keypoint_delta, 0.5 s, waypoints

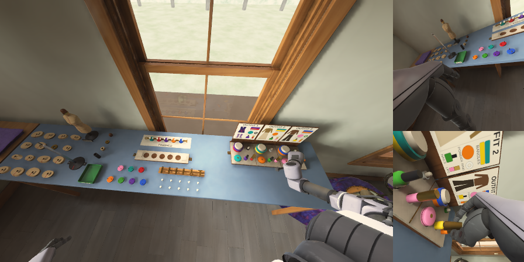R 642 803 342, 67 74 0, 22 -21 95, 6, tips 15 31 124, 22 60 125, 5 45 63, -12 43 55, -28 40 51. L -482 669 -92, 0 100 0, 59 0 -81, 96, tips 15 12 123, 26 -105 124, 5 -106 125, -16 -106 122, -40 -102 103. Base. Camera 908, 0 81 59, 100 0 0

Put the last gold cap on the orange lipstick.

R573516521544452509537453498t503513496i499487495m500500500r500500500l500500500 L500500500 B500500500
